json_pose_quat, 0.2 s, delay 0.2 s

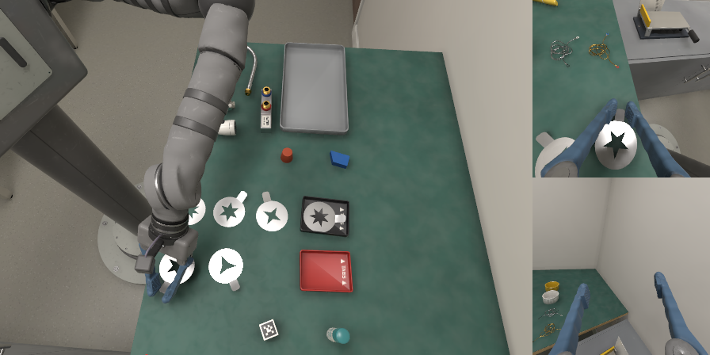R 396 -538 440, 98 -17 -7, -13 -90 41, 124. L 500 -152 39, 9 -62 -78, -99 -14 0, 16. Camera 714 -104 716, -21 37 -91, 87 49 0
{"right": {"position": [0.396, -0.538, 0.440], "rotation": [0.199, 0.726, 0.090, 0.652], "gripper": 0.124}, "left": {"position": [0.500, -0.152, 0.039], "rotation": [0.219, 0.710, -0.619, 0.252], "gripper": 0.016}}

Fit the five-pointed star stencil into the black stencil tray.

{"left": {"position": [0.548, -0.093, 0.074], "rotation": [0.175, 0.796, -0.504, 0.287], "gripper": 0.011}}
